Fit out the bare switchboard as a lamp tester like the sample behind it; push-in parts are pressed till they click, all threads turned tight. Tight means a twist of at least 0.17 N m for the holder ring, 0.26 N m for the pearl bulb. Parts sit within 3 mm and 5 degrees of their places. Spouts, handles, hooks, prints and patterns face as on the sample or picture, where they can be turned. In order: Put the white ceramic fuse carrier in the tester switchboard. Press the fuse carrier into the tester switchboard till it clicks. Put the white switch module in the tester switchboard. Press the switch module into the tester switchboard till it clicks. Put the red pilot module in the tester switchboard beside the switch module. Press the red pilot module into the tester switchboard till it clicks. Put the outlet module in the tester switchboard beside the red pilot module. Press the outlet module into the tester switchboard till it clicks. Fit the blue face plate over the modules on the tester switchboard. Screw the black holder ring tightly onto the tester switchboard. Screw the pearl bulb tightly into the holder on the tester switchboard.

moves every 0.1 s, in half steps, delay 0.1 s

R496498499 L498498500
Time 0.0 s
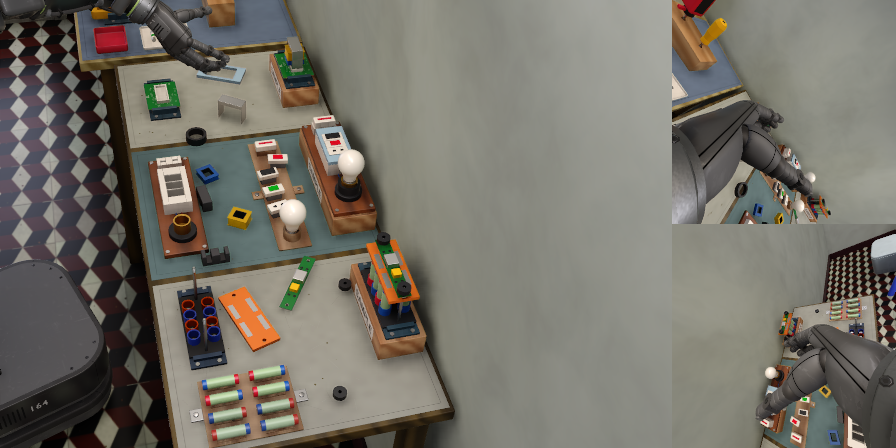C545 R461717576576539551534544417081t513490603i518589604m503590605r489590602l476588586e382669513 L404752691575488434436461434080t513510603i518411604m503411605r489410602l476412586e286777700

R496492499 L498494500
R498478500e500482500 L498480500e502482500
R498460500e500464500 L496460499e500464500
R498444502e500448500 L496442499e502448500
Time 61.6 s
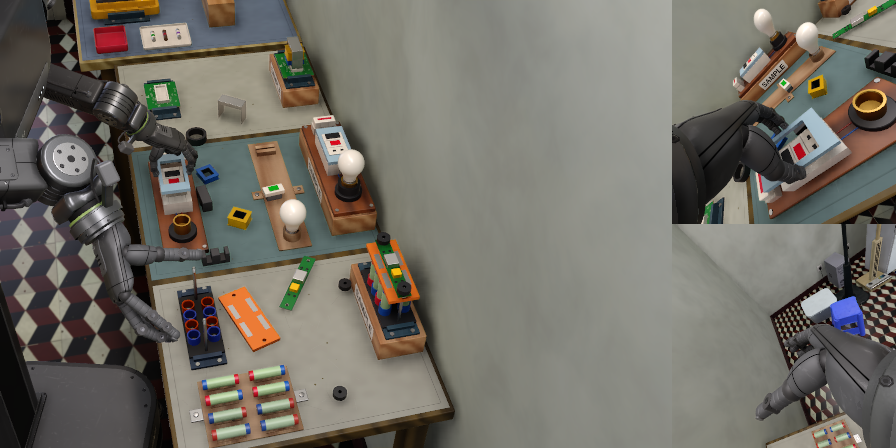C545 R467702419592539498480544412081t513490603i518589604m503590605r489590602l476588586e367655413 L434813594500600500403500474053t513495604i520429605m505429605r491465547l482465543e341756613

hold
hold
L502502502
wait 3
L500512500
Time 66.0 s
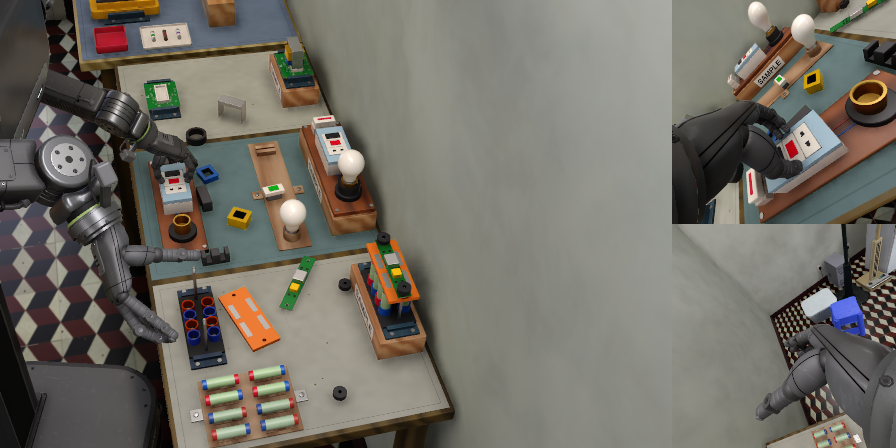C545 R466702418592539498480544412081t513490603i518589604m503590605r489590602l476588586e367655413 L434819594501600500403501474040t512487604i520435605m505435605r492466555l482467550e342757611

Li500498501m501497501
hold
Lt501502501m501497501
hold
L500522502t501505501i501495500m500495501
L497504503501498496500t502512501i501488500m500488501
L497482505505496489500t502517500i501483499m500483500
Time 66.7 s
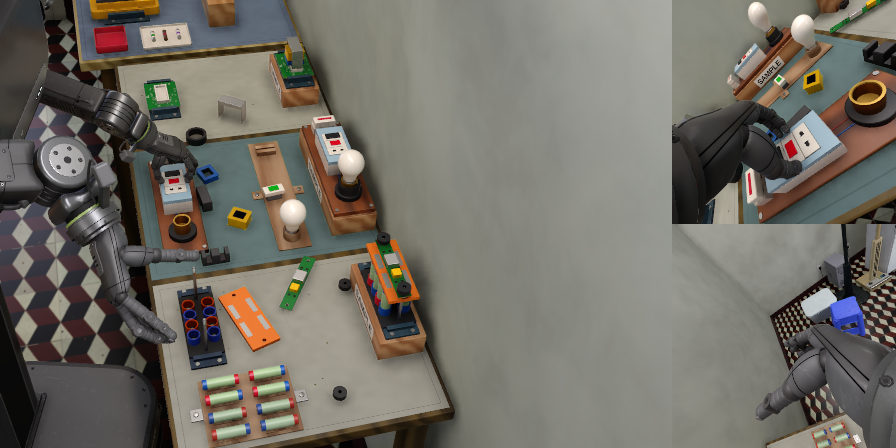C545 R466702418592539498480544412081t513490603i518589604m503590605r489590602l476588586e367655413 L434819594501600500403501474040t512487604i519434605m506433605r492466555l482467550e342757611

L498450518507492477500t502519500m500483500
L499424534511488470500t500510500i500497500m500496500
L499432569515482468500t499499500i500502501m500503500e455472482
L504458603519478471500t499495500i500504501m500506500
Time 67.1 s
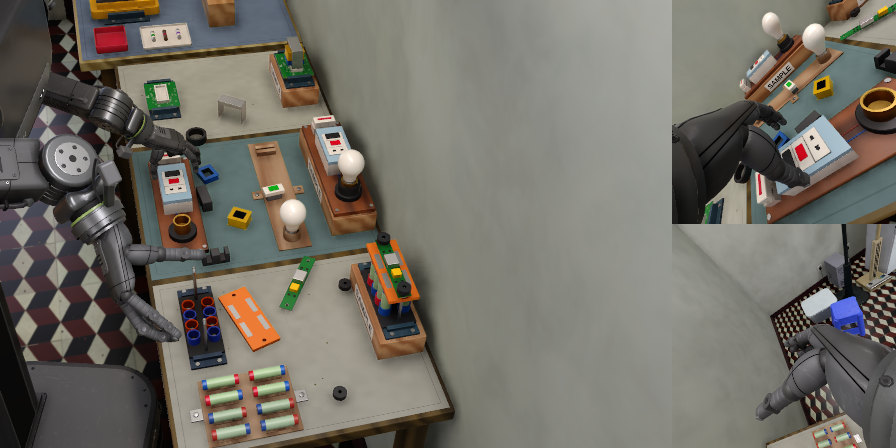C545 R467702419592539498480544412081t513490603i518589604m503590605r489590602l476588586e367655413 L435813597510599503405510471074t514504604i520419605m506417605r492466555l482467550e337755608

L509482629518474475500
L512496642516472483500
L513500646513472488500
L514506644509472496500e525506528
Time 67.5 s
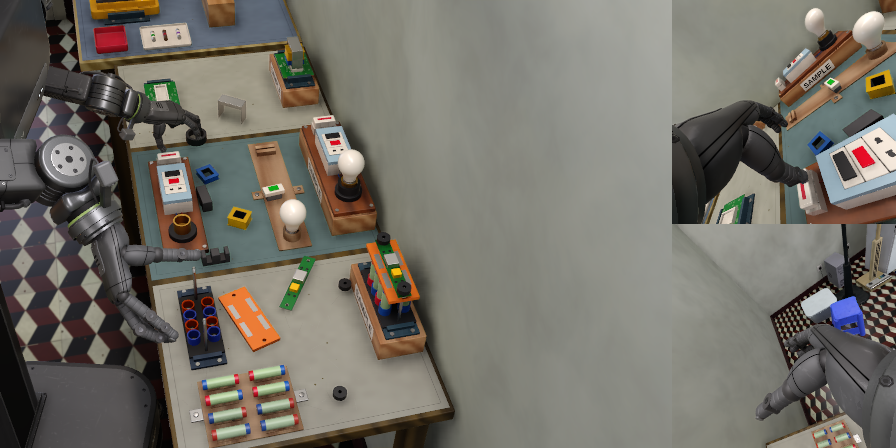C545 R466702419592539498480544412081t513490603i518589604m503590605r489590602l476588586e367655413 L436808615523596514412526461064t513499605i520422606m506422605r492466555l482467550e333753607

L512528632503474503500e537508539
L510552613496478507500e546512543
L508564584494484509500e546516534
L507562555492490508500
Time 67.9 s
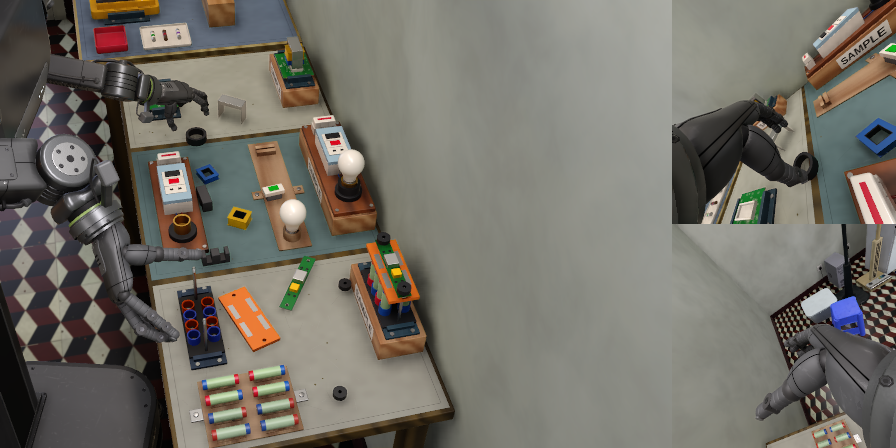C545 R467702419592539498480544412081t513490603i518589604m503590605r489590602l476588586e367655413 L438812636520596519418528449064t513499604i520422606m506422605r492466555l482467550e338754612

L504542529494494507500
hold
L499508504
hold
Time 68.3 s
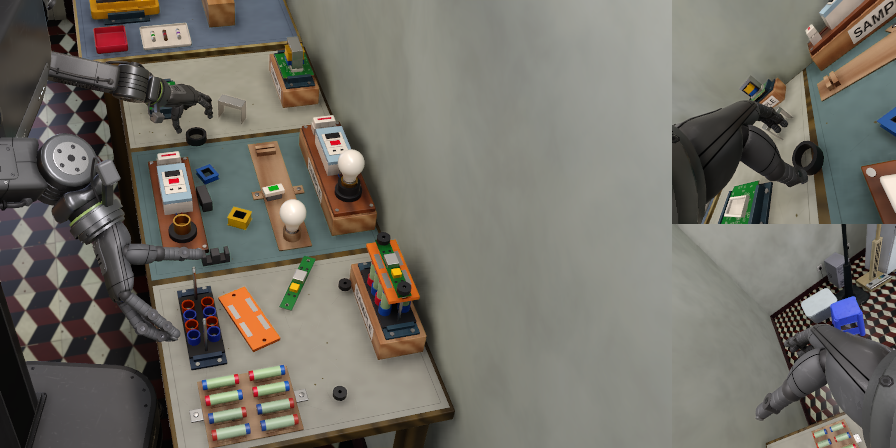C545 R467702419592539498480544412081t513490603i518589604m503590605r489590602l476588586e367655413 L439820643516597517420522445064t513499604i520422606m506422605r492466555l482467550e343756615

hold
hold
L502508502495500503500
L503514505492500508500
L507524508485500513500
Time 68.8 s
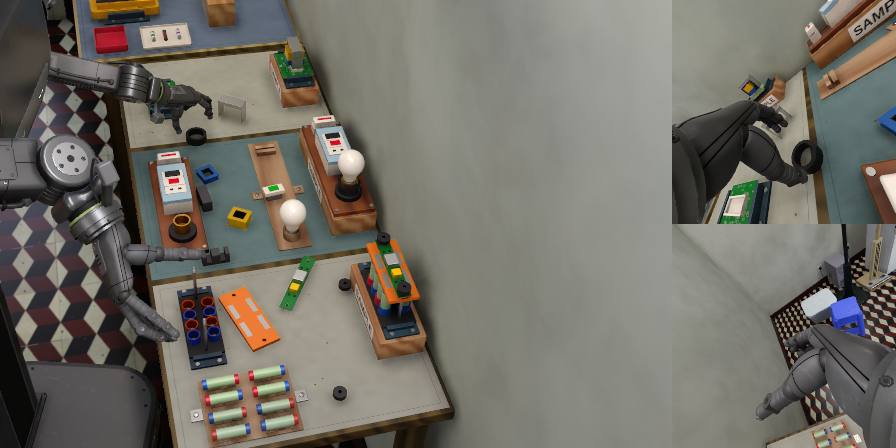C545 R467702419592539498480544412081t513490603i518589604m503590605r489590602l476588586e367655413 L439820643515598516420522444064t513499604i520422606m506422605r492466555l482467550e343756616

L508532510482500519500
L508532510480500518500
L506530510482500517500
L503530507487500514500
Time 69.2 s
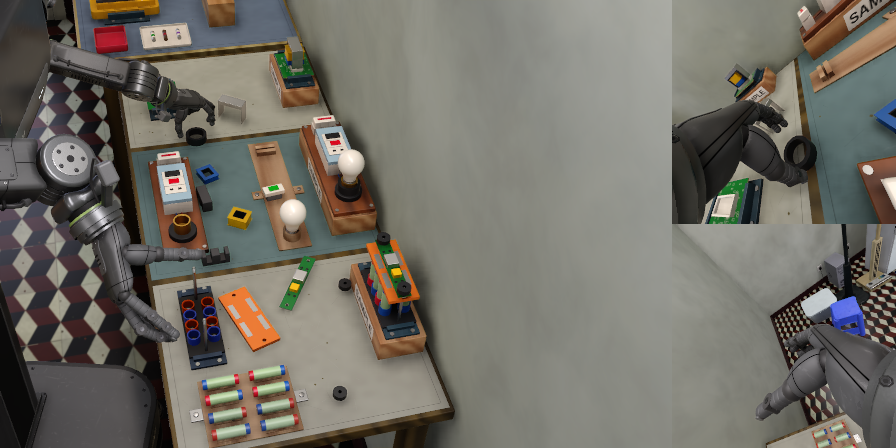C545 R467702419592539498480544412081t513490603i518589604m503590605r489590602l476588586e367655413 L440825644507600507418510443064t513499604i520422606m506422605r492466555l482467550e348754623

L501530504490500510500
L500524502
hold
hold
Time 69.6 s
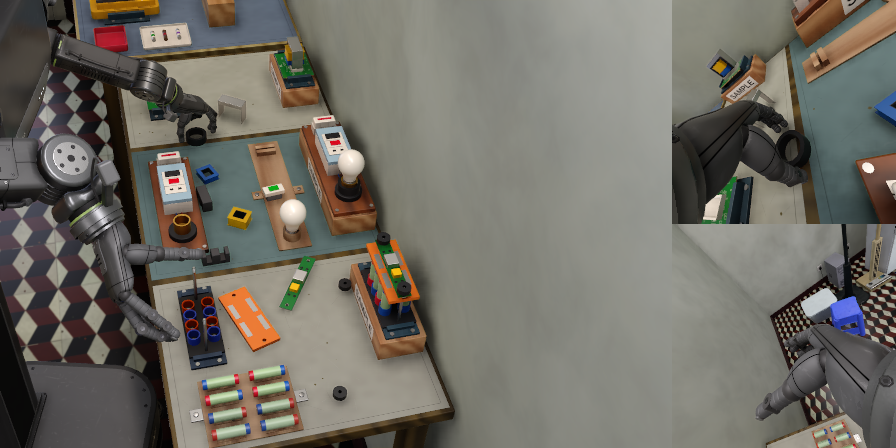C545 R467702419592539498480544412081t513490603i518589604m503590605r489590602l476588586e367655413 L440830645500600500418500443064t513499604i520422606m506422605r492466555l482467550e353753627

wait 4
L498500498
hold
hold
hold
L498498500t500497500i500502500m500503500
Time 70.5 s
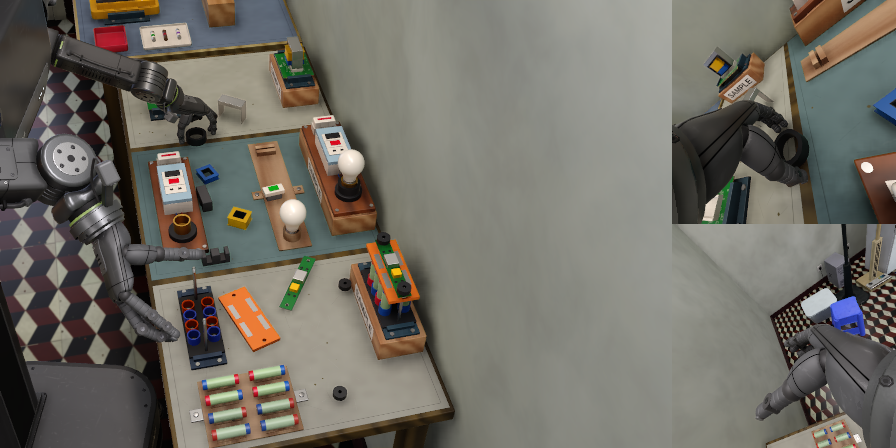C545 R467702419592539498480544412081t513490603i518589604m503590605r489590602l476588586e367655413 L440831645500600500418500443064t513499604i520422606m506422605r492466555l482467550e353754627

Lt500495500i500504500m500505500
Lt500495500m500505500
Lt500495500i500504500m500505500
Lt500495500i500504500m500505500
Lt500495500i500504500m500505500
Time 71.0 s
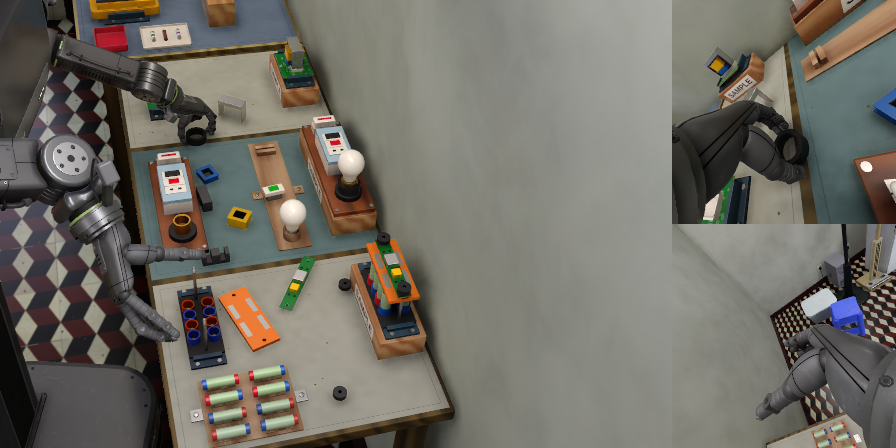C545 R467702419592539498480544412081t513490603i518589604m503590605r489590602l476588586e367655413 L440830645500600500418500443054t513494604i520426606m506428605r492466555l482467550e353754627

Lt500496500i500504500m500505500
Lt500496500i500505500m500505500
Lt500496500i500505500m500505500
Lt500501500i500505500m500500499
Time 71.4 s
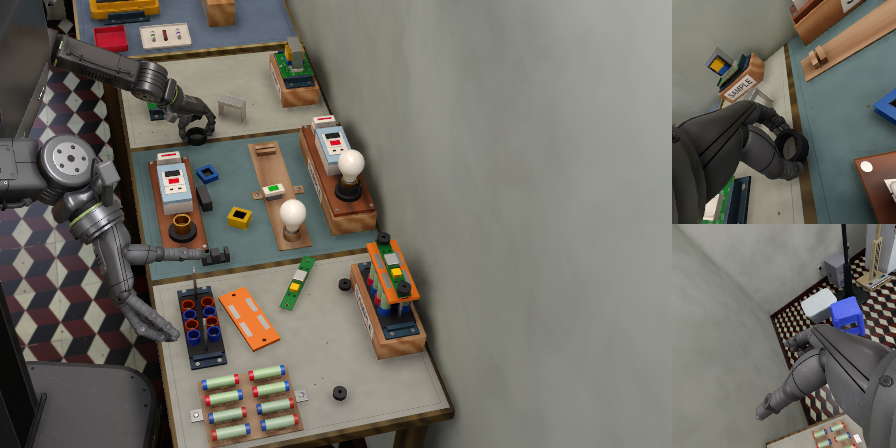C545 R467702419592539498480544412081t513490603i518589604m503590605r489590602l476588586e367655413 L440830645500600500418500443045t513490604i520432606m505433605r492466555l482467550e353754627

Li500505500m500499500
Lt500495500i499502500m500503500
Lt501485498i499505499m500508499r500499498l500500498
Lt502476496i499508498m499512497r500500497
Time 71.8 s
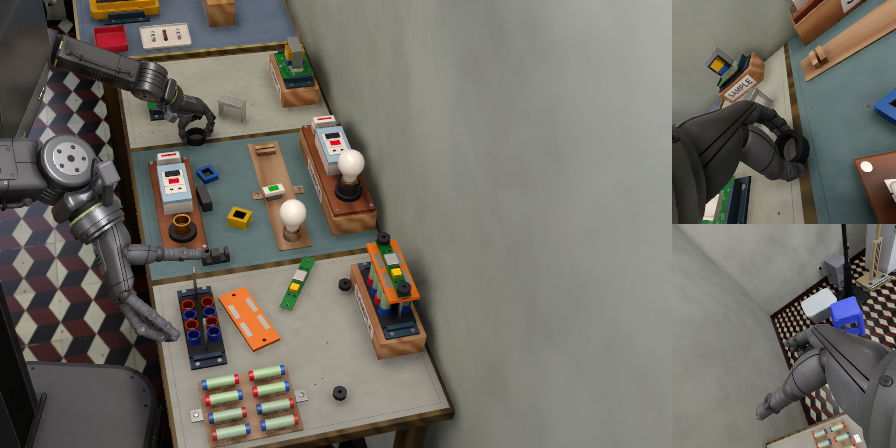C545 R467702419592539498480544412081t513490603i518589604m503590605r489590602l476588586e367655413 L440830645500600500418500443044t512491605i520435606m505433605r492466555l482467550e353754627

L500496500t502476495i499510498l501500498
L500480500502502498500t502476495i499512498m500513497r500500498l501499498
L498458500503502497500t501476495r500500498
L498428500505502495500r500500498l500500498
